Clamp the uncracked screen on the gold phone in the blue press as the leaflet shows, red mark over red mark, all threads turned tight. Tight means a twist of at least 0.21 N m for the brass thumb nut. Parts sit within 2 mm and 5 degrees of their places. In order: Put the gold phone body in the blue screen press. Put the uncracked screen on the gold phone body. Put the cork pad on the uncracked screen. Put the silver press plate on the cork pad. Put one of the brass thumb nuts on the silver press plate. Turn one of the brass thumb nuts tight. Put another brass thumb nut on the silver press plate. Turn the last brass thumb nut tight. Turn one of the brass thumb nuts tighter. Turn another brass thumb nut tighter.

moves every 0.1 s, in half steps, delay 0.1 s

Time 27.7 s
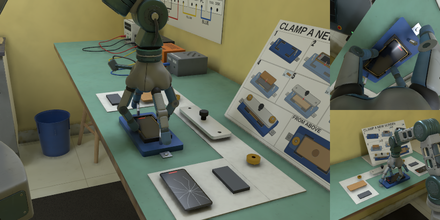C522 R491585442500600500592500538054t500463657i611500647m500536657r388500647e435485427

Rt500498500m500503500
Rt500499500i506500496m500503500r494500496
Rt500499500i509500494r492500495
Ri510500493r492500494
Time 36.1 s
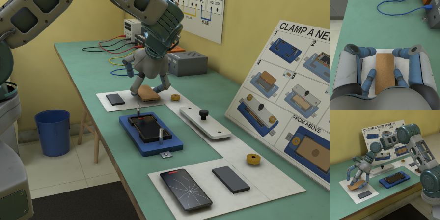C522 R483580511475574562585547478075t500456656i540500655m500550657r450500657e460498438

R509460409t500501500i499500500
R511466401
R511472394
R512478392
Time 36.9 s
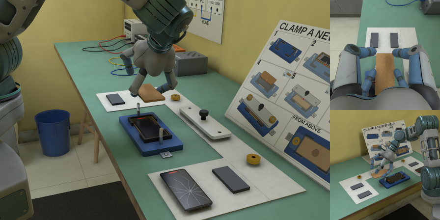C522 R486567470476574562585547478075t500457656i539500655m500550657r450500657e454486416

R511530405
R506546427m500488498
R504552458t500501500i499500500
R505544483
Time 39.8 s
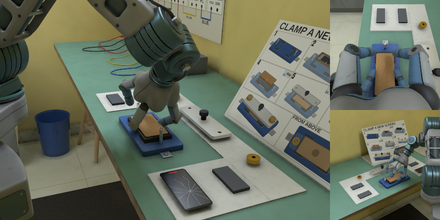C522 R488580447475574562585547478075t500456656i539500655m500550657r450500657e459490406

Rr512500498
Rm500488498
Rt500501500i499500500
hold
Rt500497501i504500501m500493499r507500499
R504502502t500489501i513500502m500502500r498500500
Rt500485501i519500502m500508500r492500500
Ri516500501m500509500r491500500
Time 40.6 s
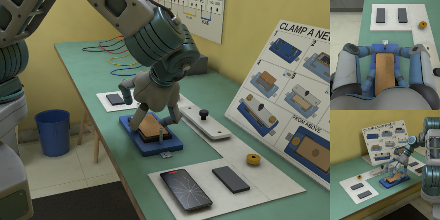C522 R488579447475575562585547478084t500449657i547500657m500552657r448500657e459490406

Rm500509500r492500500
Rr492500500
Rm500508501r492500501
Rm500508501r492500501
R504506502m500508501r492500501
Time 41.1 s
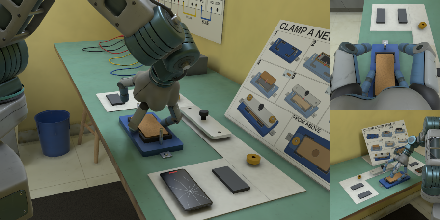C522 R488579447475575562585547478097t500441657i559500657m500557657r443500657e459489406

R504506502m500508500r492500500
R504506502m500508500r492500500
Rm500508500r492500500
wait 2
R507490503t500512500i488500500m500490500r510500500
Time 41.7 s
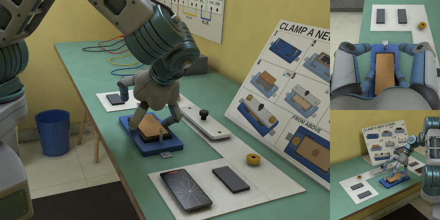C522 R488579448475575562586547478099t500441657i559500657m500559657r441500657e459489406

R513472505498502499500m500488500r512500500
R528464511491500496500t500512500i488500500m500488500r512500500
R543468517480500492500t500512500i488500500m500488500r512500500
R556482521471500490500t500511500i488500500m500488500r512500500
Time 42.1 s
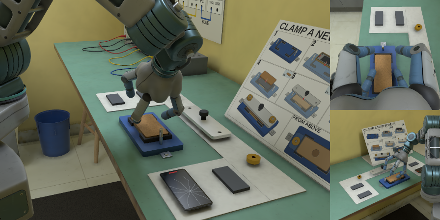C522 R491574448476577560586545476078t500453657i549500657m500550658r450500658e457487407

R559492520469500487500t500511500i488500500m500488500r512500500
R561498519469498487500t500511500i488500500m500487500r512500500
R561502519467498486500t500507500i489500500m500488500r512500500
R562506517467500486500t500504500i495500500m500494500r505500500
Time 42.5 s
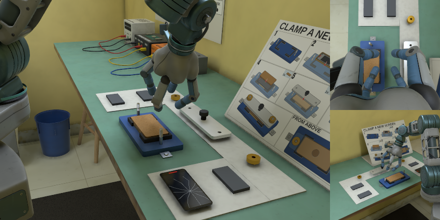C522 R502571452482589542589532469050t500467657i534500657m500536658r464500658e458486415

R561508519467500484500t500503500i496500500m500495500r505500500e479506535
R562510517466500484500t500505498i493500497m500493497r507500497e480510539
R562512517466500484500t500502500i498500500m500498500r503500500e478514543
R559514515469500485500t500504498i493500497m500492497r508500497
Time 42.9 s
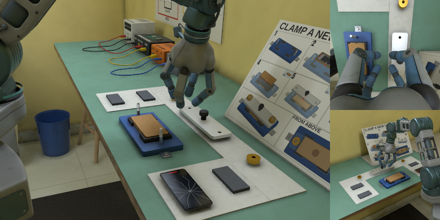C522 R515572454491598519592516463035t500473657i527500657m500527657r472500657e460490424

R550514514475500488500t500498501i502500501m500502501r498500501
R539518511481500492500t500498501m500502501r498500501
R529520510489500495500
R517516507i502500501
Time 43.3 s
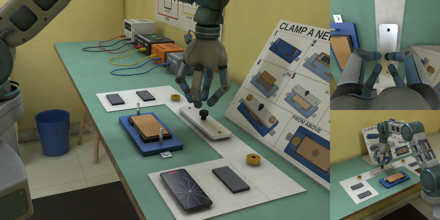C522 R525575456498600502592502461033t500474657i525500656m500525657r474500657e463497433

hold
hold
hold
hold
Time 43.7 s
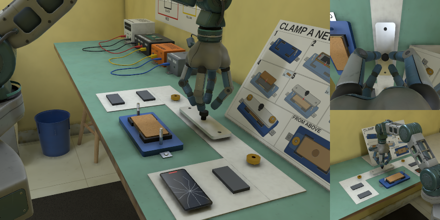C522 R526576457500600500592501462035t500473657i527500657m500527657r473500657e464498435

R506512502
R506522502
R505530504
R503530503
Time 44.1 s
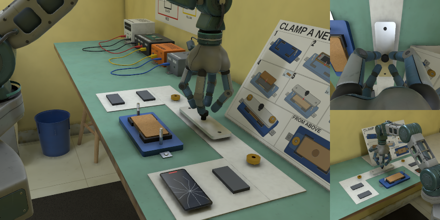C522 R526579457500600500592500462035t500473657i527500657m500527657r473500657e464499435

R503526503
R504520502
R506512502
R505508504
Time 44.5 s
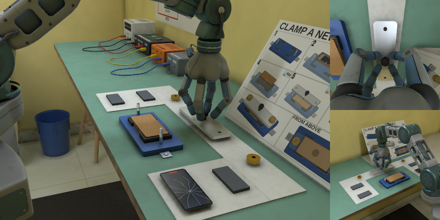C522 R526583457500600500592500462035t500473657i527500657m500527657r473500657e465500435

hold
hold
R504502502
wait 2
Rt500504500i495500500m500495500r505500500
hold
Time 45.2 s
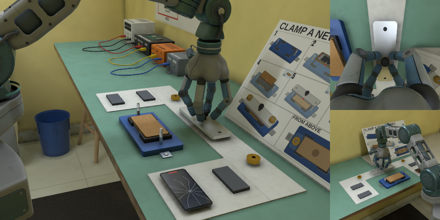C522 R526583457500600500592500462034t500473657i527500657m500526657r473500657e465500436

Rt500505500i495500500m500495500r505500500
Rt500505500i495500500m500495500r505500500
Rt500505500i495500500m500495500r505500500
Rt500505500i495500500m500495500r505500500
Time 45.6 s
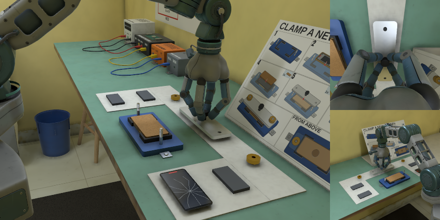C522 R526583457500600500592500462022t500479657i521500658m500520658r480500657e465500436

Rt500503499i495500498m500495498r505500498
Rt500510494i484500491m500484491r516500491
Rt500517490i474500484m500473484r526500484
Rt500518489i471500482m500471482r528500482
Ri472500482m500472482
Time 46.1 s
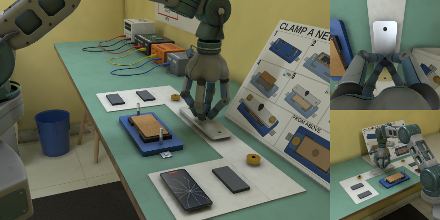C522 R526584457500600500592500462017t500482656i518500657m500518657r482500657e465500436

hold
Rt500517491
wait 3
R496488500
R484474496
R465464486
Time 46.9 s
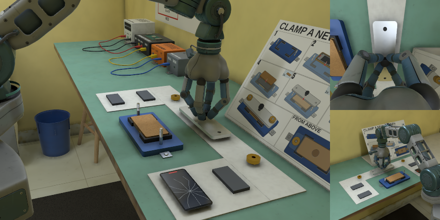C522 R526583456500600500592500462017t500482656i518500657m500518657r482500657e464500435

R445460475
R430460471498500499500
R420462469
R414468467
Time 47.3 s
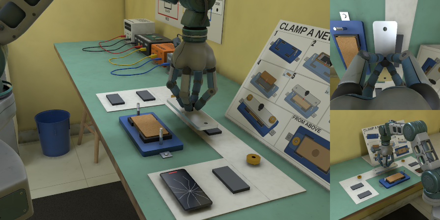C522 R515575452501600500592500462017t500482656i518500657m500518657r482500657e453491432

R413474464
R420482467e395458461
R433490473e407468462
R457506483
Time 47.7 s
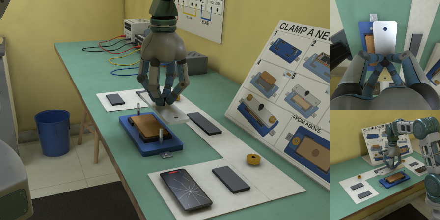C522 R497569444501600500592499462017t500482656i518500657m500518657r482500657e435483427

R481518492499500502500
R496516498
R502506501
hold
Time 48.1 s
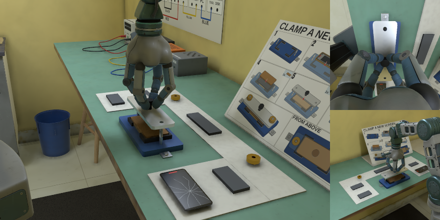C522 R491571442500600500592500462017t500482656i518500657m500518657r482500657e429482425

hold
hold
R504506502
R504510502
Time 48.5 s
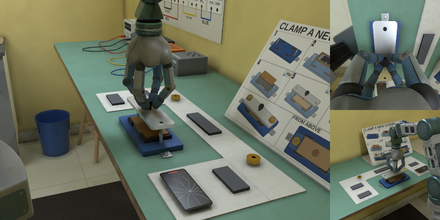C522 R491571442500600500592500462017t500482656i518500657m500518657r482500657e430482425

R504514502
R501516503
R501520503
R504522502
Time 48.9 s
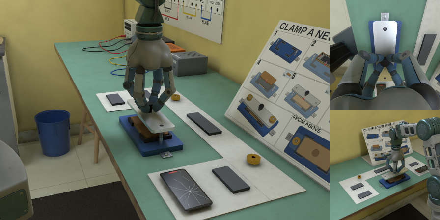C522 R491573442500600500592500462017t500482656i518500657m500518657r482500657e430482425

R504520502
R504518502
R504516502
R504514502
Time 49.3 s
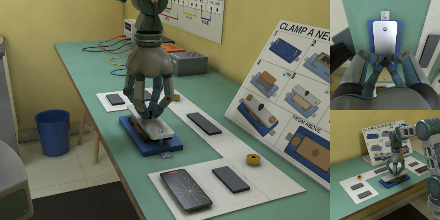C522 R491577442500600500592500462017t500482656i518500657m500518657r482500657e432483426

R502510501
R501506503
hold
R504502502
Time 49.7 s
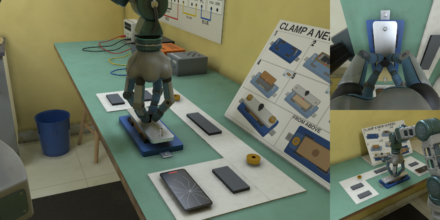C522 R490579442500600500592500462017t500482656i518500657m500518657r482500657e432483426

hold
R504502502
hold
R504504502t500508496i485500492m500485492r515500492
Rt500499500i501500500m500499500r501500500
Rt500498500i502500500m500502500r498500500
Rt500496500i504500500m500504500r496500500
R503504503t500492500i508500500m500509500r491500500
Rt500492501i508500500m500509500r491500500
